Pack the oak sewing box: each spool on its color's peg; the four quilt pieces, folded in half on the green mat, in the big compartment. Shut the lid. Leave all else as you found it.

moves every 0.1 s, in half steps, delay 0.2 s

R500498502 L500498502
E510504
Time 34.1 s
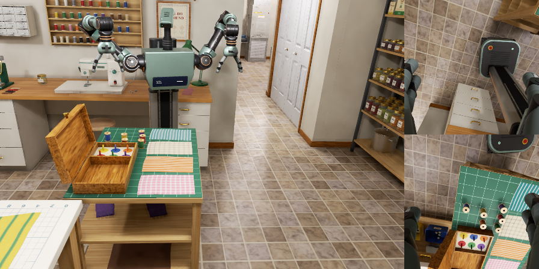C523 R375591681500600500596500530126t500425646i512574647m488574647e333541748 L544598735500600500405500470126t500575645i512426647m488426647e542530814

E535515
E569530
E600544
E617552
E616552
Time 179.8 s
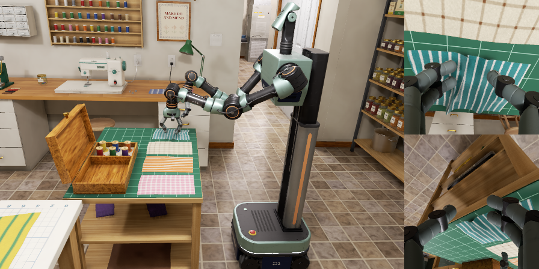C523 R470661707474593475583509445038t500472646i512527647m488527647e555646726 L462665651496598517401498489038t500528646i512473647m488473647e543623631

R482504461508472496500 L504506506498500498500
R487510451510476493500 L502504506498502498500
R491514441511478487500 L502504504498502498500
R494520436513480485500 L502504504498500498500
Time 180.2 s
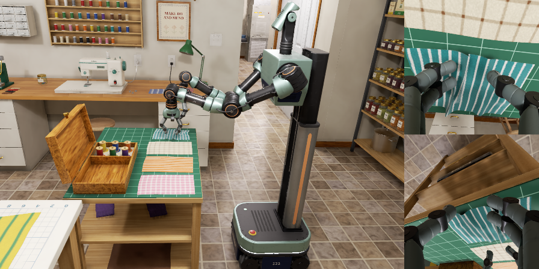C523 R465662699481595476593509464038t500472646i512527647m488527647e549640721 L462666652498599516401500489038t500528646i512473647m488473647e542622632

R496520438513482485500 L502504506498500498500
R497518446511484487500 L502502506498500498500
R498512460509488490500 L504502504
R501508476506492494500
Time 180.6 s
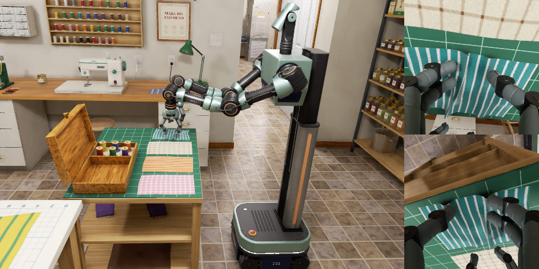C523 R464666686495598483598501478038t500472646i512527647m488527647e543631711 L462668653500599515401502490038t500528646i512473647m488473647e541620633

R503502488
hold
hold
hold
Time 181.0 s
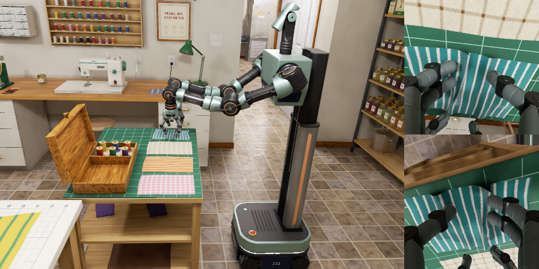C523 R463668682500599486599498483038t500472646i512527647m488527647e540625708 L462668654500599514401502489038t500528646i512473647m488473647e541619633

hold
hold
L504496500
L506496500
L506496500
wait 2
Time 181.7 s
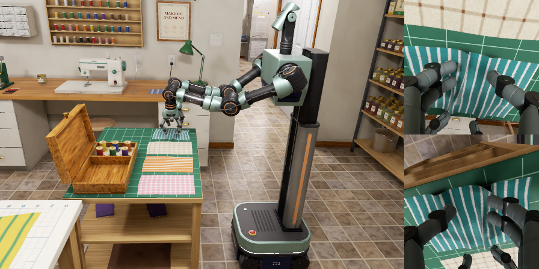C523 R463668682499599486598498483038t500472646i512527647m488527647e540625708 L462668654500599514401502489038t500528646i512473647m488473647e541619633

R502500500502500500500 L504500500498500500500
R502504502504500500500 L504504500496500500500
R504508500508500500500 L502508502492500500500
R504514500510500499500 L502512502488500501500
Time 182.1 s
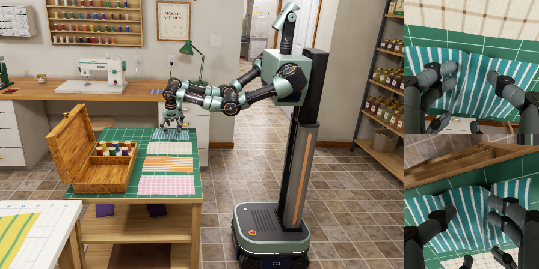C523 R463668682499599487598498483038t500472646i512527647m488527647e540625708 L462668654501599513401502489038t500528646i512473647m488473647e541620633

R504516502512500499500 L504516500488502501500
R502514504512500501500 L504516500488502501500
R502512502510500501500 L502510500490500501500
R502506500 L504506502
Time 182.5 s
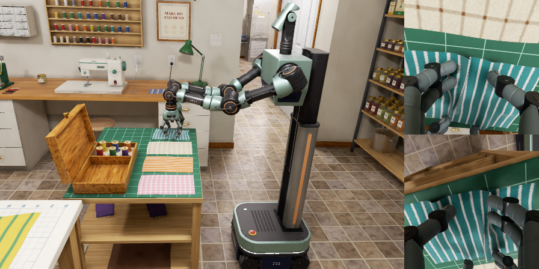C523 R463672682500600494598499483038t500472646i512527647m488527647e540624706 L463672654501600506401501490038t500528646i512473647m488473647e541619635

R504502500502500500500 L504502500498500500500
hold
hold
hold
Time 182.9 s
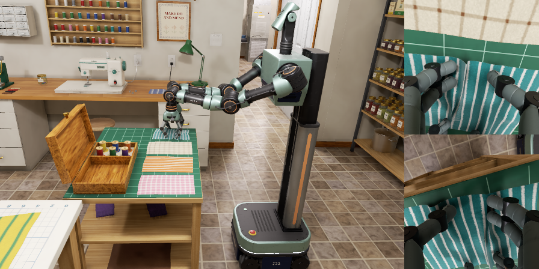C523 R463673682500600498598500483038t500472646i512527647m488527647e540623705 L462673654500600502401500490038t500528646i512473647m488473647e541618636

hold
hold
hold
R504496500
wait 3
R502500500 L504500500
R502504500 L504502500
R504506500 L504506500
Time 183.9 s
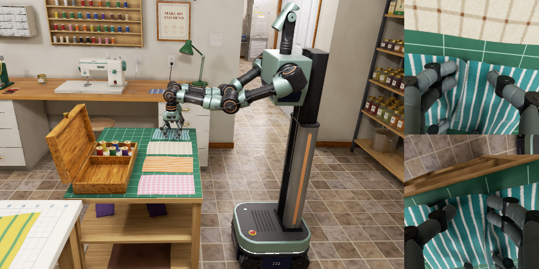C523 R464673682500600498598500483038t500472646i512527647m488527647e540624705 L462673654500600502401500490038t500528646i512473647m488473647e541618636

R504506500 L502506500
R502506500 L504508500
R502508500i500501500
hold
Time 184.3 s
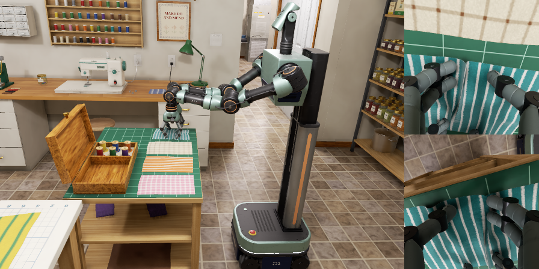C523 R464674682500600498598500483038t500472646i512526646m488527647e540624705 L462674654500600502401500490038t500528646i512473647m488473647e541617636

hold
hold
L502508500
Ri500502501
Rm500500499 Lm500500499
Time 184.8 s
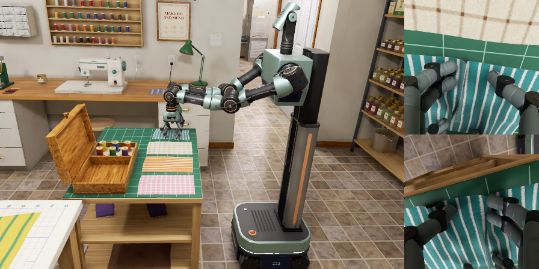C523 R464674682500600498598500483038t500472646i512526646m488527647e540623705 L462674654500600502401500490038t500528646i512473647m488473647e540617636

hold
R502508500
hold
Rt500505500i500497501m500496501 Lt500495500i500505500m500504501
Ri500496501
Rt500505500 Lt500495500
Rt500505500i500495500m500495500 L504510500t500494500i500501500m500505500
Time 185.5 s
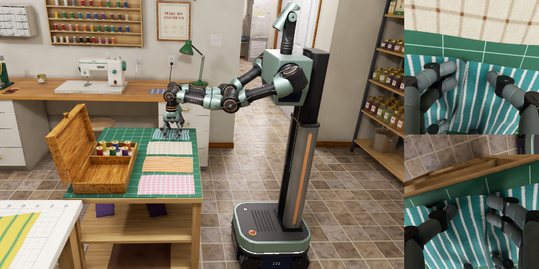C523 R464674682500600498598500483036t500473646i512526646m488526646e540623705 L462674654500600502401500490037t500527646i512473647m488475646e540617636

Rt500505500i500495500m500494500 Lt500494500m500506500
Rt500506500i500495500m500494500 Lt500499500
Rt500506500i500495500m500494500 Lt500499499i500501500m500506500
Rt500501499i500499500m500494499 Li500501500m500506500
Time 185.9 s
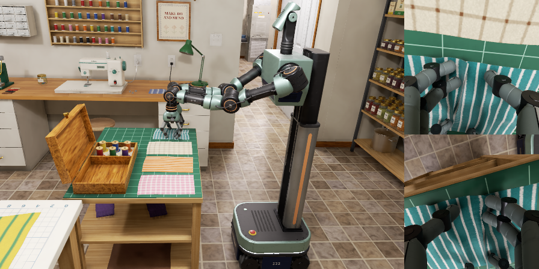C523 R464674682500600498598500483029t500477646i512524647m488521647e540623705 L462674654499600502401500490031t500524646i512472647m488480647e540617636

Rm500493499 Lm500506500
Ri500501500m500493499 Lm500501500
Rt500510498i500495499m500493498 Lt500491498i500506499m500507498
Rt500517494i500488496m500488495 Lt500483494i500512497m500512495
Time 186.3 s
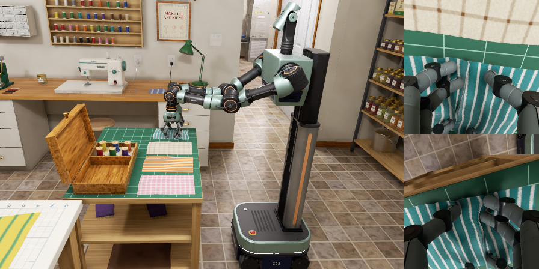C523 R464674682500600498599500483025t500478645i512522646m488518647e540623705 L463674654500600502401500490029t500524646i512474646m488484647e540617636

Rt500522491i500484495m500483493 Lt500478491i500517495m500517493
Ri500486495m500484494 Lt500483493i500517495m500514494
Rt500510496i500491497 Li500514497m500510497
Ri500492498m500490497 Li500508499m500509498
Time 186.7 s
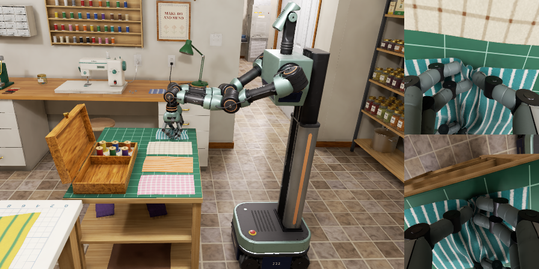C523 R464675682500600498599499483000t500494640i512512643m488509643e540623705 L463675654501600502401501490001t500507639i512483644m488495642e540617636

Lt500493498i500507499m500510497
Rt500510496i500493499m500489497 L502502498i500507498m500510497
Ri500493498m500489496 Lt500491497i500507498m500511496
R500500502t500511495m500488496 L500502498i500508497
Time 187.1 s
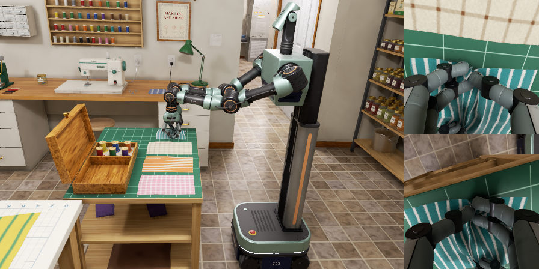C523 R464675682500600498599500483000t500494641i512509643m488508644e540624705 L463675654500600502401500490000t500505640i512489644m488496644e540617636

R498496504t500512494i500492497m500487495 L498496498t500490496i500509497m500512495
R494486504498500502500i500492497 L494488498504498502500
R488472505494500504500t500512494 L490474497506498504500m500513495
R482460503492500508500i500494498m500489496 L488462497508500506500t500490495i500507497m500513494
R478454501493498512500i500493498 L484456497507500510500m500514494
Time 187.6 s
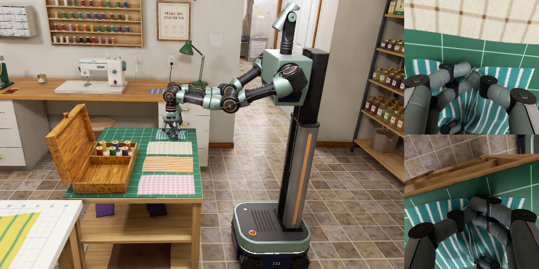C523 R463674682500600497599500483000t500499640i512505642m488504643e540623706 L462674654500600503401500490000t500504641i512492643m488496644e540617636

R472454498493496514500t500507497 L476454497507498514500t500489495
R468458496493494516500i500493498m500491496 L472458494507498516500
R466460496493494516500t500508496i500493497m500490495 L468460492507498516500t500488494i500507497
R464460496493494518500t500509496 L468462492507496516500i500508497m500514493
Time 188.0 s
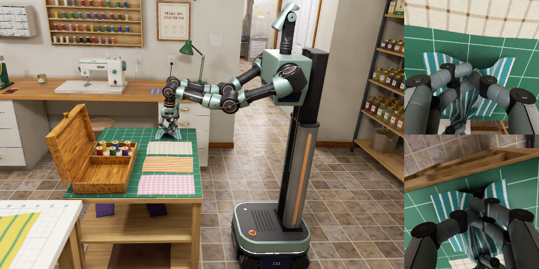C523 R457665682493599492599506484000t500501639i512504643m488501644e538621707 L457665654493599508401494489000t500504641i512492643m488497645e540617635

R464460496493494518500i500493497 L468458492507496518500
R466462496493496518500m500490495 L470460492507498518500
R466460496493496518500t500509495i500492496m500489495 L470462492505498516500
R464462496493494518500 L468460492505496516500i500508497
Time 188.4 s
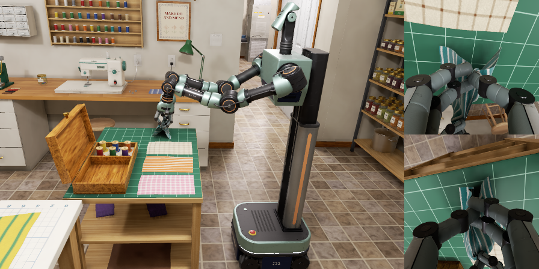C523 R449657681481597486598517488000t500502640i512503643m488501644e536618708 L449657652480597513403482486000t500504642i512493643m488498645e539616633

R466464498493494516500t500509495 L472464492507496516500
R470468498493494514500i500492496 L474466495507498516500t500487493m500514493
R476472497495496512500t500509495 L480474495505498512500
R486482497498498508500 L488480497502498508500i500509496
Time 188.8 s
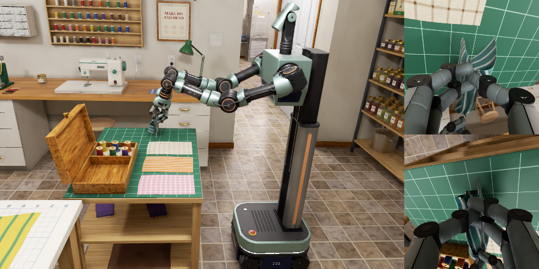C523 R441650680470594481595528490000t500502640i512503643m488500644e534615710 L442649651469593517406471483000t500504642i512493644m488498645e538615631

Rm500489495 L498492498500500504500
R502496500 L502496500m500508496
hold
hold
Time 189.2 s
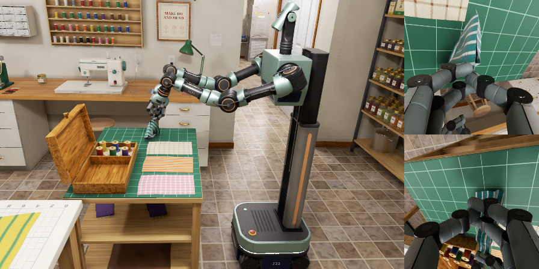C523 R437646680466591478594533492000t500502640i512503643m488500644e532613710 L439646650463591518408466481000t500501641i512493644m488505642e537614630

Rt500502498i500498499m500496497
Rt500484503i500513503m500514502
Rt500469505i500523504m500524503
Rt500470505i500522503m500530503
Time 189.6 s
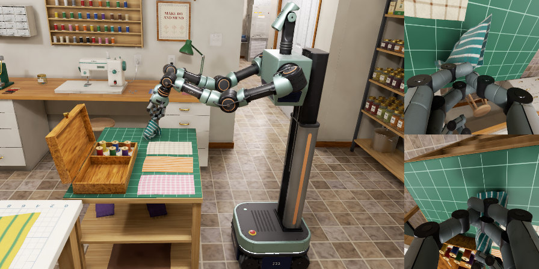C523 R437646680466591478594533492000t500502640i512503643m488500644e532613710 L439646650462591518408466481000t500501641i512493644m488505643e537614630

Rt500477503i500519502
Ri500511500
hold
Rm500501500
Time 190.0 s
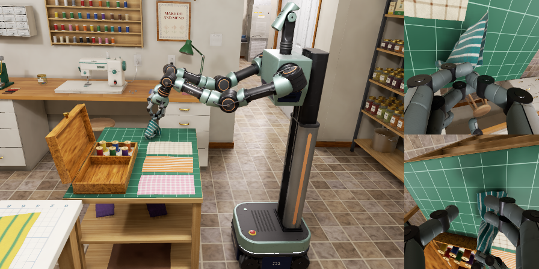C523 R437646680466591478594533492037t500472645i512525647m488527647e532613710 L439646650462591518408466481000t500501641i512493644m488505643e537614630

hold
Rt500501500i500499500m500499499
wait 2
L504494500
L504488498
L504480498502500502500
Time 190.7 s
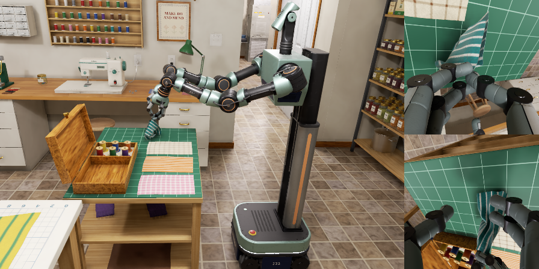C523 R437646680466591478594533492045t500468645i512530647m488530646e532613710 L439646650463591518408466481000t500501641i512493644m488505643e537614630

L504474498502500504500
L504470496
L502466496502502504500
L502464496
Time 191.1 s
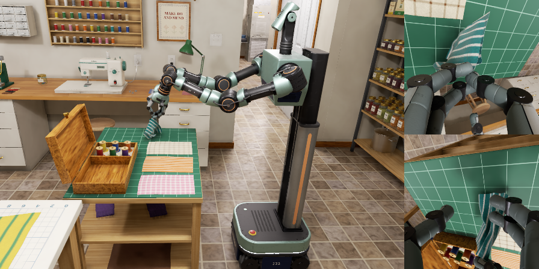C523 R437646680466591478594533492045t500469645i512530647m488530646e532613710 L439642650461590519408465481000t500501641i512493644m488505643e537614630

L504464496502500504500
L504462498502500504500
L504464498502502504500
L504466498502502504500
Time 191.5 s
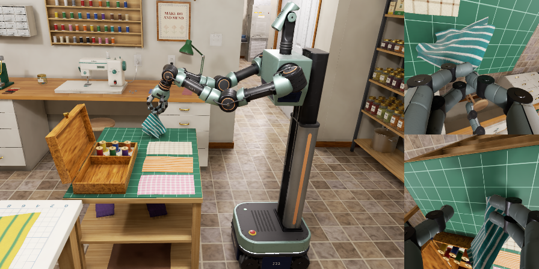C523 R437646680466591478594533492045t500469645i512530647m488530646e532613710 L439635649459589520409463481000t500501641i512493644m488505643e537613630

L502472496
L502478498500500502500
L502486498500500502500
L504494500
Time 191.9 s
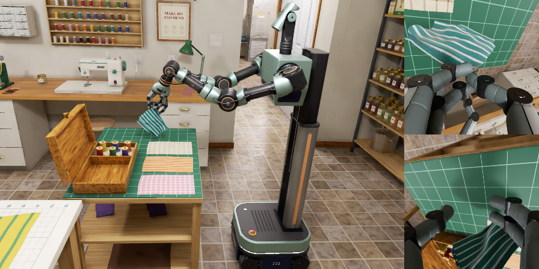C523 R437646680466591478594533492045t500469645i512530647m488530646e532613710 L439629649457588522410460482000t500501641i512493644m488505643e536612629

hold
L504498500
hold
hold
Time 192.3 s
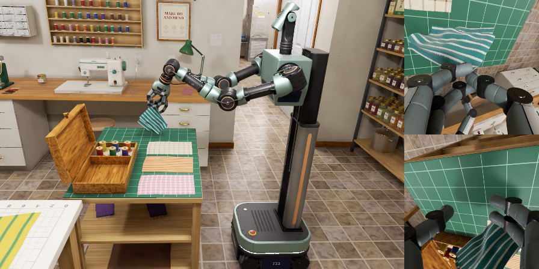C523 R437646680466591478594533492045t500469645i512530647m488530646e532613710 L439627648456587522410460482000t500501641i512493644m488505643e536612629

hold
hold
hold
hold
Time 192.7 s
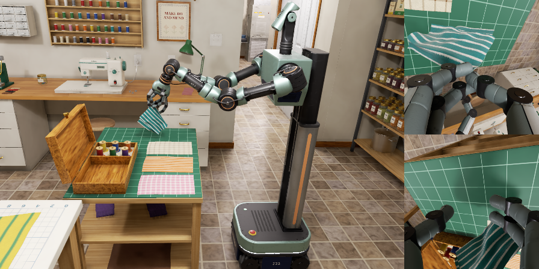C523 R437646680466591478594533492045t500469645i512530647m488530646e532613710 L439627648456587522410460482000t500501641i512493644m488505643e536612629

hold
hold
hold
hold
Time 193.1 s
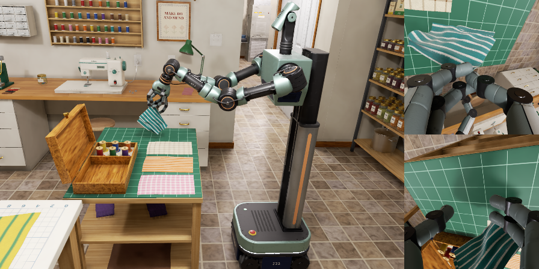C523 R437646680466591478594533492045t500469645i512530647m488530646e532613710 L439627648456587522410460482000t500501641i512493644m488505643e536612629

hold
hold
hold
hold
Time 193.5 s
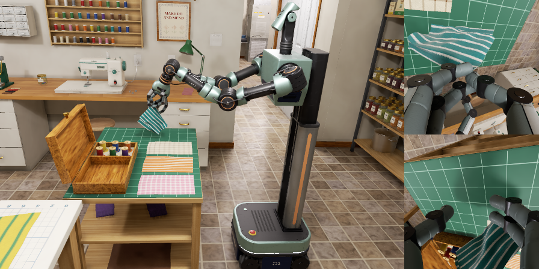C523 R437646680466591478594533492045t500469645i512530647m488530646e532613710 L439627648456587522410460482000t500501641i512493644m488505643e536612629

hold
hold
hold
hold
hold
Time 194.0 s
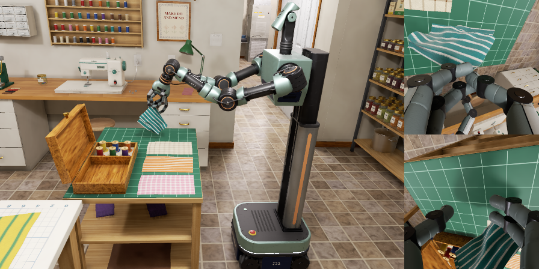C523 R437646680466591478594533492045t500469645i512530647m488530646e532613710 L439627648456587522410460482000t500501641i512493644m488505643e536612629

hold
R504498504 L502498502502500500500
R508498508 L502498506
R511500515 L501498512504500502500
R513500521498500498500 L501498520508502502500
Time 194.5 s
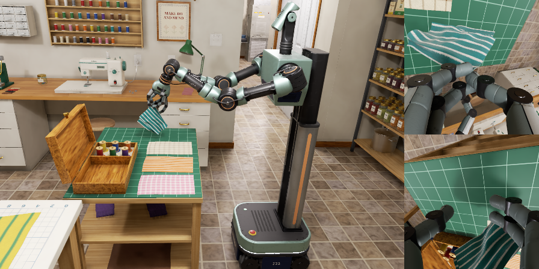C523 R437646680466591478594533492045t500469645i512530647m488530646e532613710 L439627649456587522410460481000t500501641i512493644m488505643e536612629

R515502527 L501500526510504503500
R516500531498498498500 L498500528510504503500
R518502531498498496500 L498500528510502503500
R518500531 L498500528510502503500i500510496
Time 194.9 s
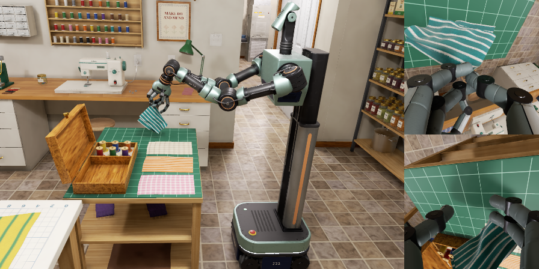C523 R439646685467591477594532492045t500469645i512530647m488530646e533617712 L438628653456585528411460481000t500501641i512493644m488505643e536612630

R518500529498500498500 L498500528510502503500
R518502531498500498500 L498500528512502503500
R516500531498500498500 L498500528512504503500
R516502529498498496500 L498500528510504503500
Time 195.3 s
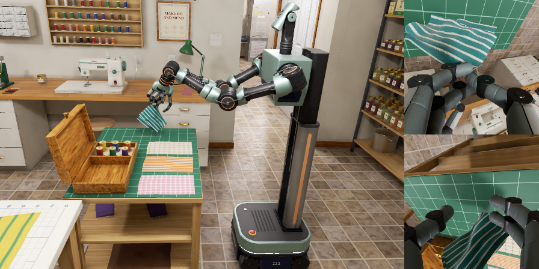C523 R443647691469592476595530492045t500469645i512530647m488530646e535621716 L437628659455582534411460479000t500501641i512493644m488505643e536612631

R516500531498498496500 L499498526510502503500t500489495
R518502531 L499500526510502503500
R518502531498500498500 L499500526512502503500m500508496
R516500529498500498500 L501500526510502503500t500489494i500511495m500509496
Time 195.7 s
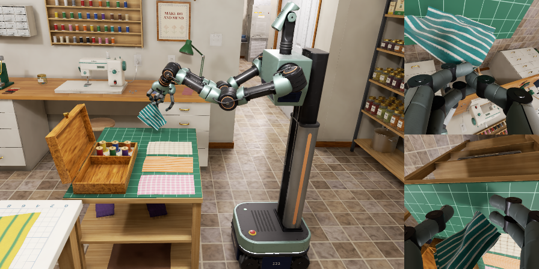C523 R446648698471592474596528492045t500469645i512530647m488530646e536624720 L436628665454579541411460478000t500501641i512493644m488505643e537612632

R516500531498500498500 L500500528510504503500
R516502531498500496500 L498500528510504503500m500510495
R518500531498500496500 L497498526512502503500t500489494
R516500529498498498500 L499500526512502503500i500512495
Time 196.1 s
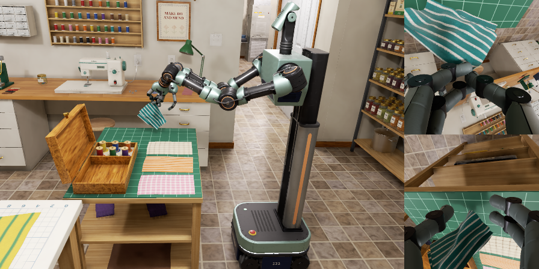C523 R449648704472592473596526492045t500469645i512530647m488530646e537628725 L435629671454575548411460477000t500500641i512493645m488505644e537612633

R517502525498498498500 L501500524510502503500
R515500523498500498500 L501500520508502502500
R511498517 L501500514506502502500t500488493
R505500510 L502498508
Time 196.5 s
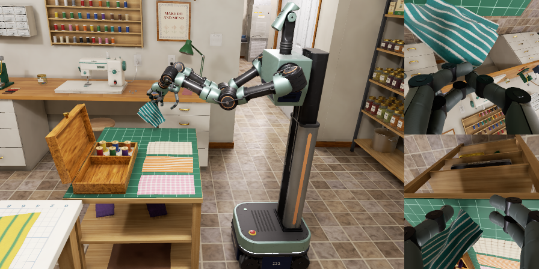C523 R452649710475592471597524492045t500469645i512530647m488530646e538630730 L434629677454570554411461475000t500501642i512493645m488505643e537612633

R504500502
hold
hold
hold
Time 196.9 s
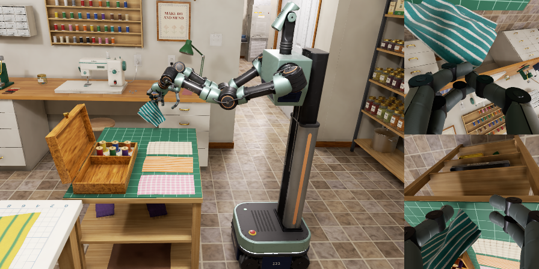C523 R453649712475592471597524492045t500469645i512530647m488530646e539631732 L434629679454569556412460475000t500501642i512493645m488505643e537612634

hold
hold
hold
R502496498
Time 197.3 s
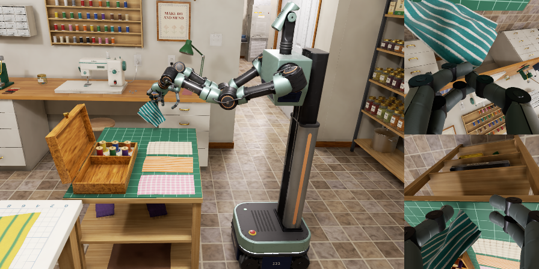C523 R453649712475592471597524492045t500469645i512530647m488530646e539631732 L434629679453569556412460475000t500501642i512493645m488505643e537612634

hold
hold
hold
hold
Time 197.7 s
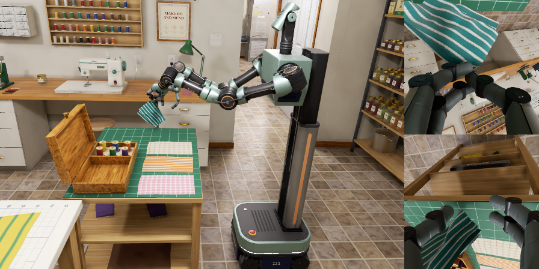C523 R453649712475592471597524492045t500469645i512530647m488530646e539630732 L434629679454569556412460475000t500501642i512493645m488505643e537612634

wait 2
L504500498
L506506496500500498500
L508514494
L510518493498498498500
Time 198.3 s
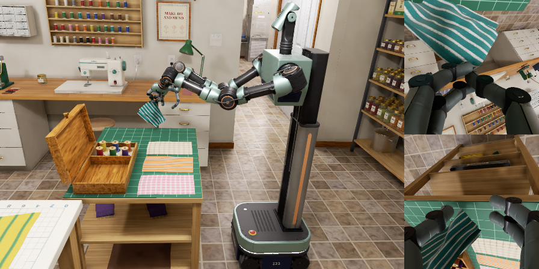C523 R453649712475592471597524492045t500469645i512530647m488530646e539630732 L434630679454569556412460475000t500501642i512493645m488505643e537612634

L515522491496498496500
L517526489496498496500
L517528487494498494500
L517524485492498492500
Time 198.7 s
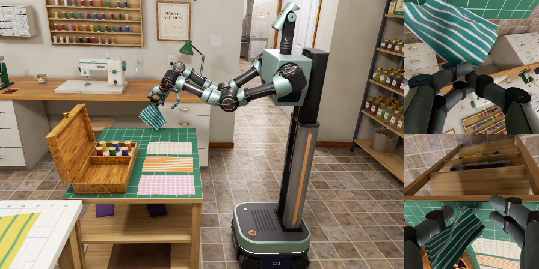C523 R453649712475592471597524492045t500469645i512530647m488530646e539630732 L436634677455571554411462475000t500501642i512493645m488505643e538614634

L519522483492500492500
L521522483491500489500
L521522481491500489500
L521520481491500489500
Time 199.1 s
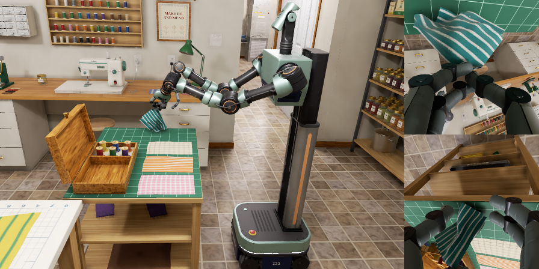C523 R453649712475592471597524492045t500469645i512530647m488530646e539630732 L439640674459576550409466476000t500501642i512493645m488505643e540617634

L521522481490500491500m500510495
L521522481490498491500
L521522483491498489500
L521520483491500489500
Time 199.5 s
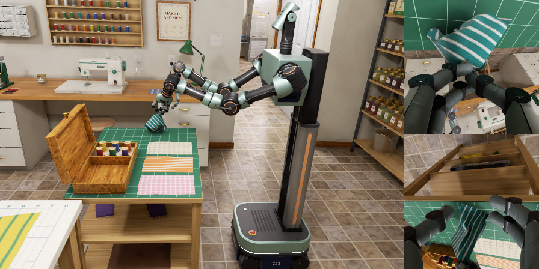C523 R453649712475592471597524492045t500469645i512530647m488530646e539630732 L443646670464582544407471478000t500501642i512493645m488505644e540619634

L521520483491500489500t500487493m500510494
L521522481491500489500
L521522481491500489500
L519522481490500491500i500512494
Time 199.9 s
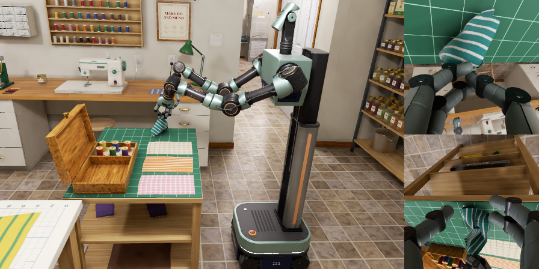C523 R453649712475592471597524492045t500469645i512530647m488530646e539630732 L447651666471588538405477479000t500501642i512493645m488505644e541620634

L521522481490498491500m500511494
L521522481491498489500
L521522483491500489500
L519520483490500491500
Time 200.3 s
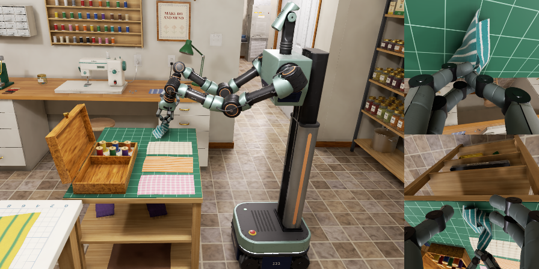C523 R453649712475592471597524492045t500469645i512530647m488530646e539630732 L451656662477592532404482480000t500501642i512493645m488505644e542621633

L521522483491500489500
L521522481491500489500
L521522481490498491500
L521522481490498491500
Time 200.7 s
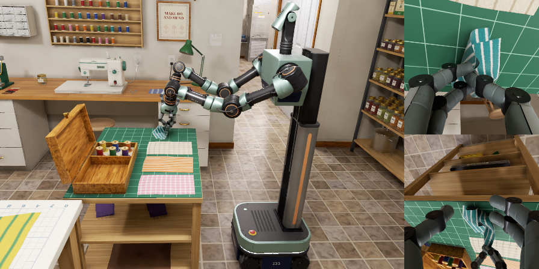C523 R453649712475592471597524492045t500469645i512530647m488530646e539630732 L455661658484595525403489481000t500501642i512493645m488505644e542622633

L521522483491500489500
L519520481491500489500
L519520481491500489500
L519522481490500491500i500512495
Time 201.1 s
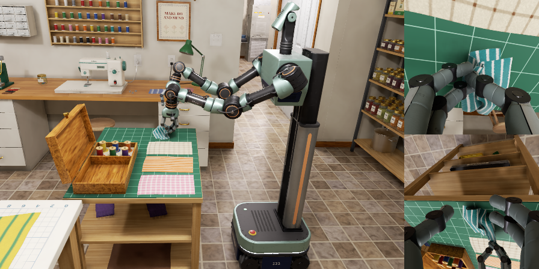C523 R453649712475592471597524492045t500469645i512530647m488530646e539630732 L459667655491598519402494481000t500501642i512493645m488505644e543623633

L519520483492500492500
L517516487494498492500
L513510491494498494500
L508506492t500486492
